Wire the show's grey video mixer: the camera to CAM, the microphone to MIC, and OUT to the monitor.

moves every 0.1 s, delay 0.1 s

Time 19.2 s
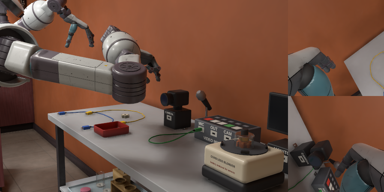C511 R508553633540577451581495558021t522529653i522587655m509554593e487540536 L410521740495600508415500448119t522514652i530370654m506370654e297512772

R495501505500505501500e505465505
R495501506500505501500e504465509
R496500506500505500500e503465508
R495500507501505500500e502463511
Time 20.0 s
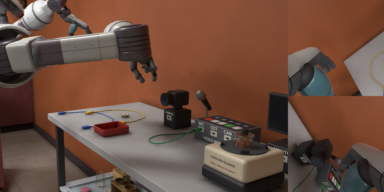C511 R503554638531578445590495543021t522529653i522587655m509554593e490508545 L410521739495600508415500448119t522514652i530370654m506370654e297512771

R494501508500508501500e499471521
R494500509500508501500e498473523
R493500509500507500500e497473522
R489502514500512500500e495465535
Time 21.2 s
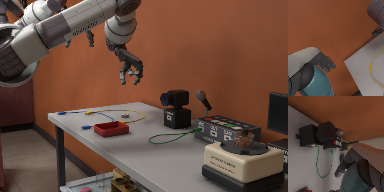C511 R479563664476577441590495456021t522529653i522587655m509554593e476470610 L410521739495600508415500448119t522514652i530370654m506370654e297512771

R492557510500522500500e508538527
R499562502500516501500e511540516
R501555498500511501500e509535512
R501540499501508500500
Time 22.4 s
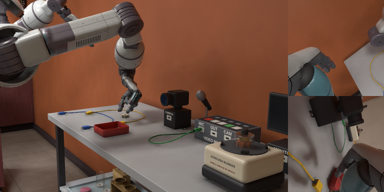C511 R475596668456576453569495427021t522529653i522587655m509554593e481490620 L410521739495600508415500448119t522514652i530370654m506370654e297512771

R497526496
R498525497i500497500
R498520498i500498500e500510506
R498515498t500504500i501495499m500500499
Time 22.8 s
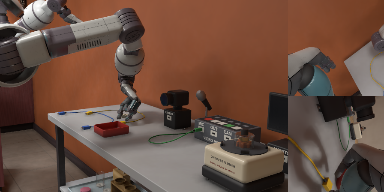C511 R474607666456576453568495427021t522529653i522586655m509554593e482498622 L410521739495600508415500448119t521514652i530370654m506370654e297512771

Rt499500500i500498500m500500501
R499502500t501503500i500495500m500500501
R500502500t502504500i500496500
Ri501495500
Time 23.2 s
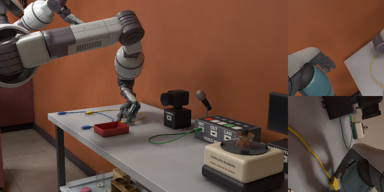C511 R474610666455576453568495427016t519531653i523581655m509554593e482499622 L410521739495600508415500448119t522514652i530370654m506370654e297512771

Rt502504500i500495500
Rt502504500
Rt502504501i501493500
Rt502504500i501493499
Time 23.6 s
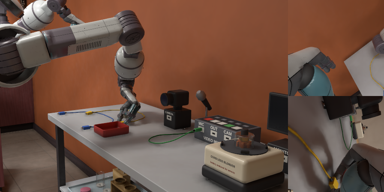C511 R474610666456576453568495427012t519535653i523579655m509554593e482498622 L410521739495600508415500448119t522514652i530370654m506370654e297513771

Rt502505500i501492499
Rt502502500i501495499
Rt502509498i502489497m500500498
Rt503515496i503483495m500499496
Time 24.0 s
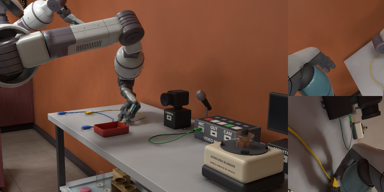C511 R474610666456576453568494427008t520537653i524576656m509554593e482498622 L410521739495600508415500448119t522514652i530370654m506370654e297513771

Rt503519495i503480493
R499502500t503517495m500500496
R499499500t503518495i504479493m500500496
R499494500m500500496
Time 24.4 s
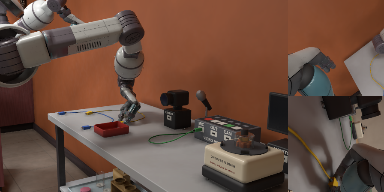C511 R474610666456576453568494427005t520539653i524575655m509554588e482498622 L410521739495600508415500448119t521514652i530370654m506370654e297513771

R500486500t503515496i503482494m500500496
R500480500t502510497i501488496m500500496
R500478500t502508498i500490497m500500496
R500480500t502509498i501490497m500500496
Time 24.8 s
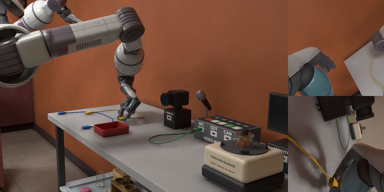C511 R474602666456577453568495427006t520537653i524574655m509554582e482494620 L410521739495600508415500448119t522514652i530370654m506370654e297512772

R500488500m500501497
hold
hold
hold
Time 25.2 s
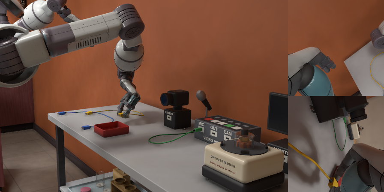C511 R474599666456577453568495427007t520537653i524574655m509555579e482492619 L410521739495600508415500448119t522514652i530370654m506370654e297513772

R499480502500491500500e494481500
R498459505501482499500e489465498
R496444512504479497500t502511497m500501499e486457494
R495441518506480495500t502513497i502488497e485457491
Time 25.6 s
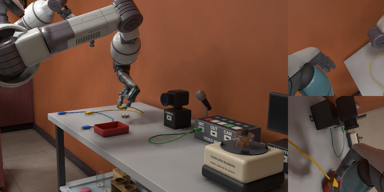C511 R474585668468579447582495443007t520537653i524574655m509555579e478480617 L410521739495600508415500448119t522514652i530370654m506370654e297512771

R496438523508482494500t502511497i502490497e484458490
R497439525509483495500t502512497i502488496e484460487
R497440525510484496500t502514496i502486495e484463485
R497439525510484496500t502516496i502484495e485467483
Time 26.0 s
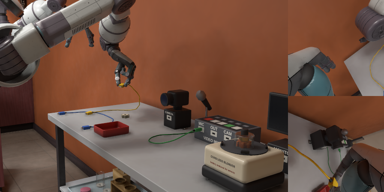C511 R473558679488587453594494465007t520537653i524574655m509556578e471462612 L410521739495600508415500448119t521514652i530370654m506370654e297512771

R497439525511484496500t503518495i503483494e486469479
R499439522512484497500t503519495i503481494e489473473
R505438513512481498500e499483460
R513439502512478499500e512498446
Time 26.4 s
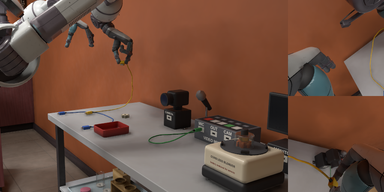C511 R474531689503594467599494490007t520538653i524574656m509556578e467451600 L410521740495600508415500448119t521514652i530370654m506370654e297512771

R523445486512476500500i503481493e517506429
R532454470511475501500e516512416
R536465458508476501500e514521410
R537475451505478502500e512531412
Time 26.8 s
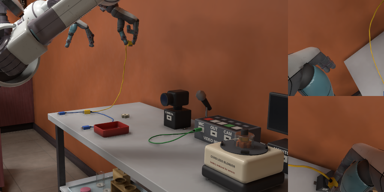C511 R486510679511598484596493526007t520538653i525573655m509556578e473456566 L410521739495600508415500448119t522514652i530370654m506370654e297512771

R537485449503480502500e510540419
R537491449503482501500e509550427
R536497448501483500500e511564437
R537499445500484500500e509571445
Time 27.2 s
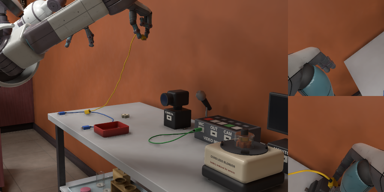C511 R502505657513599491585493552007t520538653i525573655m509556578e478478535 L410521739495600508415500448119t522514652i530370654m506370654e297512771

R537502444500485500500e503568452
R536504444499485500500e496561455
R535507445498484500500e489548458
R535510446498483499500
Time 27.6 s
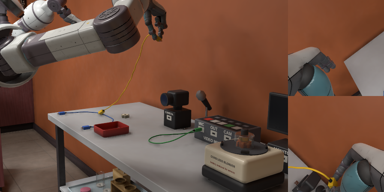C511 R518507633515599494570494571007t520538653i525573655m509556578e477504515 L410521739495600508415500448119t522514652i530370654m506370654e297512771

R534514447498482498500
R533519447498481497500
R532524449497480496500
R531529451497479495500
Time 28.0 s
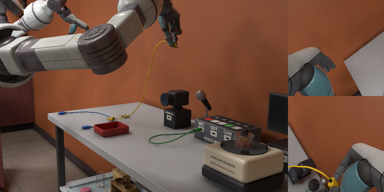C511 R533515610521598496547493588007t520538653i525573655m509556578e467516499 L410521739495600508415500448119t522514652i530370654m506370654e297512771

R529536454497479494500
R527541456497479493500
R524546461498478491500
R521551465498478490500
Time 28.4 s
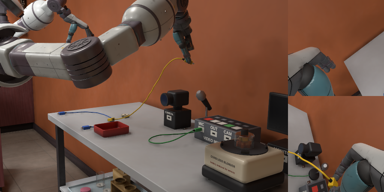C511 R545532591532595502515493599007t520538653i525573655m509556578e457523488 L410521739495600508415500448119t522514652i530370654m506370654e297512771

R518556469499478489500
R515559473500478489500t504519495
R514560475501478488500
R514560475501479488500
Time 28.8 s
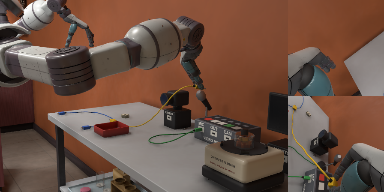C511 R553557579545588515481493598007t520537653i525573655m509556578e449527481 L410521739495600508415500448119t522514652i530370654m506370654e297512771

R514560475502479489500
R514558476503479489500t504517495i502484495
R512550479504482490500t504515496i502486496
R510539484503486492500t503510497i501491497
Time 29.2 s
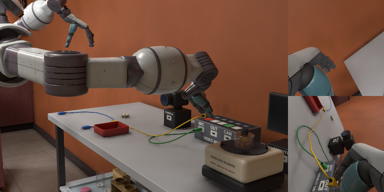C511 R559581570551579533452494588007t521538653i524574656m509556578e448528480 L410521739495600508415500448119t522514652i530370654m506370654e297512771

R505522491501492496500t502509498
R501507497
Rt501510498
hold
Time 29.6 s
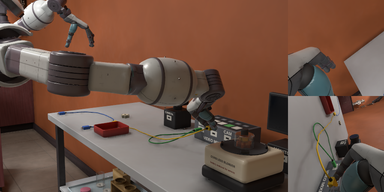C511 R560587567552577538446494584008t522537653i524574655m509556578e450528481 L410521739495600508415500448119t522514652i530370654m506370654e297512771

R500500501
hold
hold
hold
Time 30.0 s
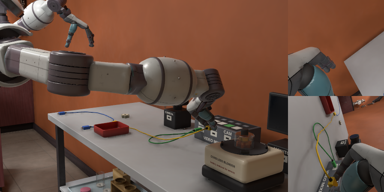C511 R560587568552577538446495584008t522537653i524574655m509556578e450528481 L410521739495600508415500448119t522514652i530370654m506370654e297512771

R506510497
R512521495499499499500
R518527495498499499500
R520526496498500500500
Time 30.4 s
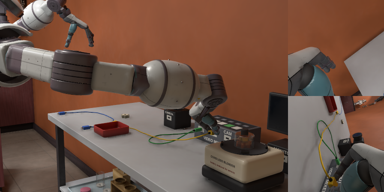C511 R565595566552577537445496584008t522537653i524574655m509556578e454527485 L410521739495600508415500448119t522514652i530370654m506370654e297512771

R518516501t500511497
R514506506
R508500505t500510497
hold
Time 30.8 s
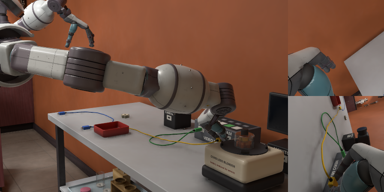C511 R571599567552577537445497584007t521538653i524575655m509556578e460527491 L410521739495600508415500448119t521514652i530370654m506370654e297512771

Rt501509498
hold
hold
hold
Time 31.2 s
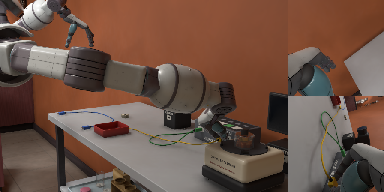C511 R571599567552577536446497584008t521537653i524575655m509556578e460527490 L410521739495600508415500448119t522514652i530370654m506370654e297512771

R501500500501501500500
R502500500502502500500
R503501501502501501500
R503501502
R504501503500500500500
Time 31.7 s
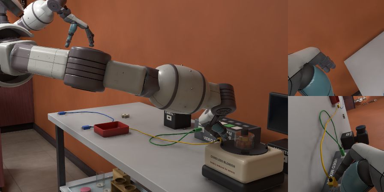C511 R572599568552577537447494585008t521537653i524575655m509556578e461527491 L410521739495600508415500448119t521514652i530370654m506370654e297512771

R504500502
R502500501
Rt500512497i501489497
Rt501513496i502487496
